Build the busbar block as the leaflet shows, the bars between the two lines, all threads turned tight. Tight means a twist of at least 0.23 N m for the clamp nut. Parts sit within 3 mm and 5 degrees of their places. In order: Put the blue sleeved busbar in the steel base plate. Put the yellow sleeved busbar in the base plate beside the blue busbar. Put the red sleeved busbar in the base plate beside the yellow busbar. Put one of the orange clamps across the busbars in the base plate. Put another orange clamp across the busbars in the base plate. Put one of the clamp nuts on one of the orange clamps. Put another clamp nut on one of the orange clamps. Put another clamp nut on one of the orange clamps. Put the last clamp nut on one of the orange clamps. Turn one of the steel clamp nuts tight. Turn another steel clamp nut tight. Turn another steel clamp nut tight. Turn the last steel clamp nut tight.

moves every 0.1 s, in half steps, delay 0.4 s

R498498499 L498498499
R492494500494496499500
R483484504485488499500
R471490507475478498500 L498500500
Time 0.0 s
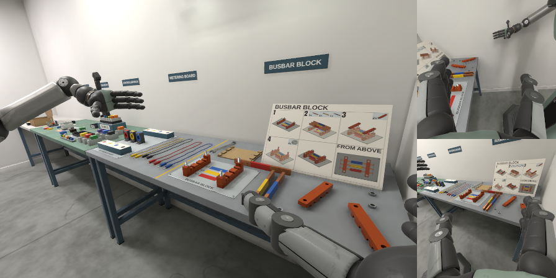C517 R524530282510519598599506489126t500425645i523574647m500574647r477574647e458471178 L425513396579515440438514423126t500576645i523426647m500426647r477426647e310525397

R462510511468470495500
R458526512464468494500
R458538512463468492500
R465542510471472491500
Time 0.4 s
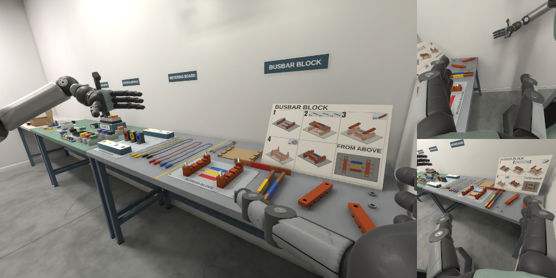C517 R520529282501529596600504498126t500425645i523574647m500574647r477574647e460464179 L425513396579515440438514423126t500576645i523426647m500426647r477426647e310525397

R473542509480480493500
R484530502488490495500
R492514500
R498502499
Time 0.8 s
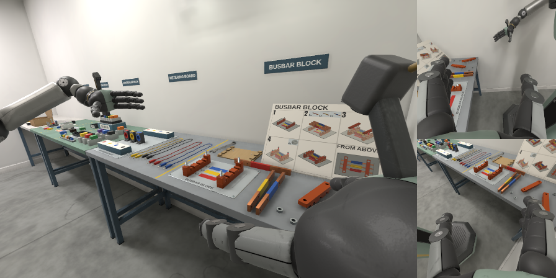C517 R511537285482552583598501520126t500425645i523574647m500574647r477574647e470456183 L425513396579515440438514423126t500576645i523426647m500426647r477426647e310525397

hold
hold
hold
hold
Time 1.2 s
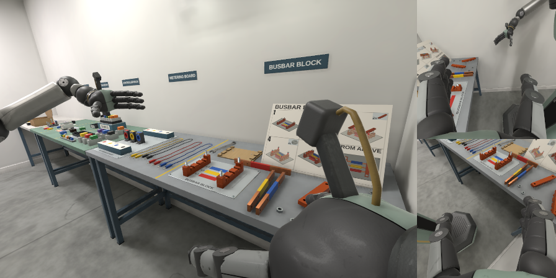C517 R509541285480557580597500525126t500425645i523574647m500574647r477574647e473456184 L425513396579515440438514423126t500576645i523426647m500426647r477426647e310525397

R498496499
hold
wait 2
R498494499 L498494499
R498484499e500488500 L498484499e500486500
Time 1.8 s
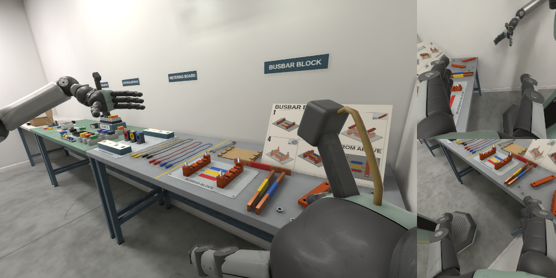C517 R510541285480557580597500525126t500425645i523574647m500574647r477574647e473456184 L425513396579515440438514423126t500576645i523426647m500426647r477426647e310525397

R498470499e502472500 L498470499e500468500
R498456499e502460500 L498456499e500458500
R498448499e498456499 L498448499e500456502
R498448499e498456499 L498448499e500458502
R498450499e498456500 L498452499e500458502
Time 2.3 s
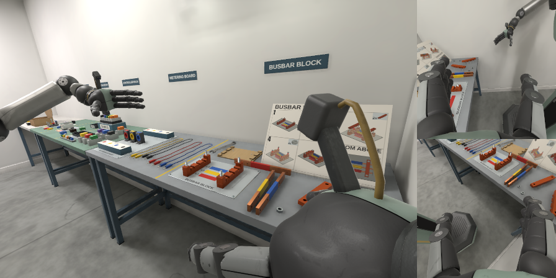C517 R510539285480557580597500525126t500425645i523574647m500574647r477574647e473453184 L425511396579515440438514423126t500576645i523426647m500426647r477426647e310522397

R496458499e500460500 L498458499e500460500
R498460500e502460501 L498460499e500460500
R498460500e502462501 L498460499e500460500
R498462499e502462500 L498462499e500460500
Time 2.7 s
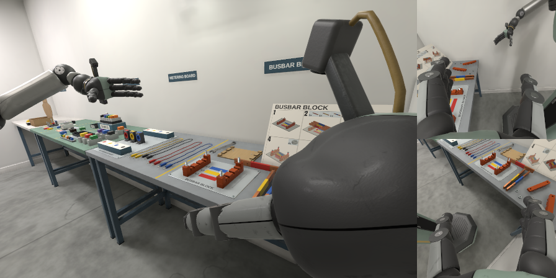C517 R510528285480557580597500525126t500425645i523574647m500574647r477574647e472443184 L425500396579515440438514423126t500576645i523426647m500426647r477426647e310512397

R498460499e502460500 L498458499e500458500
R498462499e504460501 L498462499e500458498
R498470499e507464502 L498472499e497462497
Re507480502 L498486499e498478499
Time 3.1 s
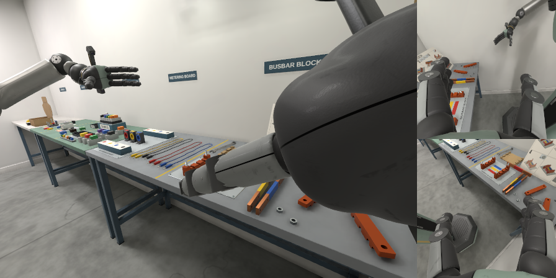C517 R510519285480557580597500525126t500425645i523574647m500574647r477574647e472434184 L425491396579515440438514423126t500576645i523426647m500426647r477426647e310504397

R498496499
hold
hold
hold
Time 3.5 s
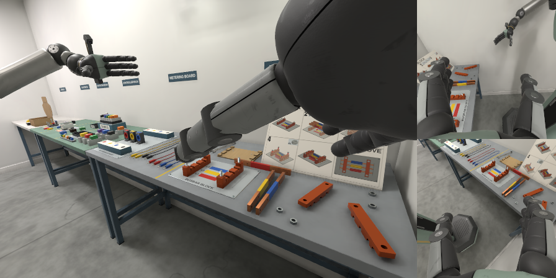C517 R509512285480557580597500525126t500425645i523574647m500574647r477574647e473427184 L425484396579515440438514423126t500576645i523426647m500426647r477426647e310496397

hold
B504501501
B514503504
B525506508
B536508511
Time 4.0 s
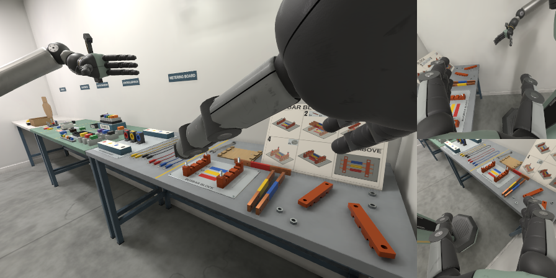C517 R509512285480557580597500525126t500425645i523574647m500574647r477574647e473427184 L425484396579515440438514423126t500576645i523426647m500426647r477426647e310496397

B544511514
B552513516
R501500504498500500500 B556514518
B559514519
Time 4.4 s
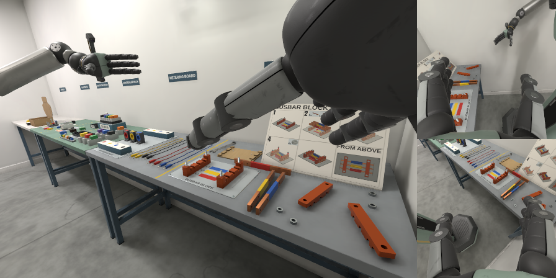C517 R516512298478557579596499527126t500425645i523574647m500574647r477574647e481427194 L428484407580515442440514421126t500576645i523426647m500426647r477426647e313496403

R498498500 L498500500 B558514519
B557514518
B552512516
B546511515
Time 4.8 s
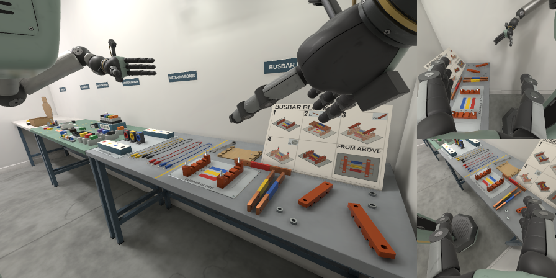C517 R528512324474557578595500532126t500425645i523574647m500574647r477574647e499427220 L435484429583515446444514418126t500576645i523426647m500426647r477426647e320496420

B537509512
B528507509
B517504505
hold
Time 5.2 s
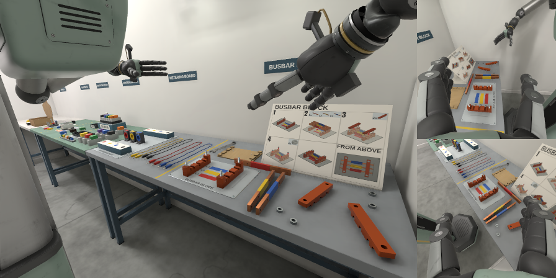C517 R540512354470558576593500537126t500425645i523574647m500574647r477574647e515427246 L441485454586515451449514415126t500576645i523426647m500426647r477426647e326496437

hold
hold
hold
hold
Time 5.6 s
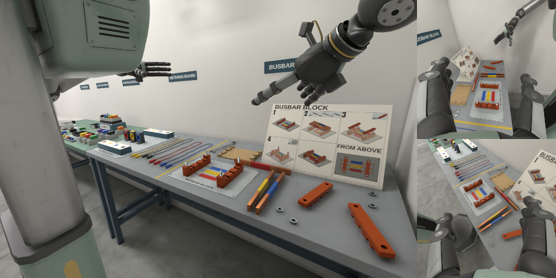C517 R542512362469558575592500538126t500425645i523574647m500574647r477574647e519427256 L442484460586515452450514415126t500576645i523426647m500426647r477426647e328496442

hold
hold
hold
hold
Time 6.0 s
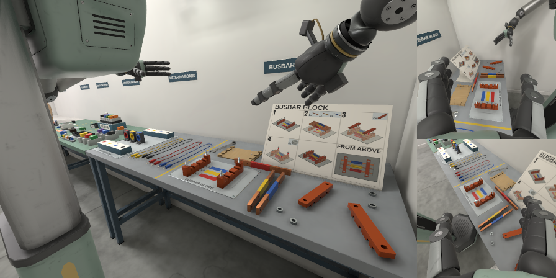C517 R542512360469557576592500538126t500425645i523574647m500574647r477574647e520427256 L442484459586515452450514415126t500576645i523426647m500426647r477426647e328496443

B500501500
B498508500
B496518500
B495521500
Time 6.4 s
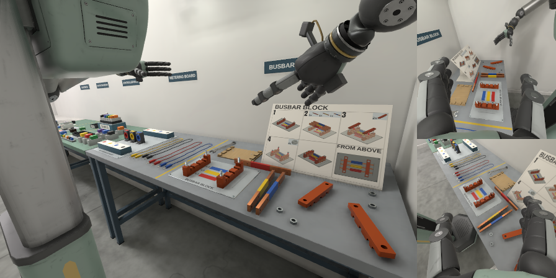C517 R542512361469557576592500538126t500425645i523574647m500574647r477574647e520427256 L442484459586515452450514415126t500576645i523426647m500426647r477426647e328496443

B497513500
hold
hold
hold
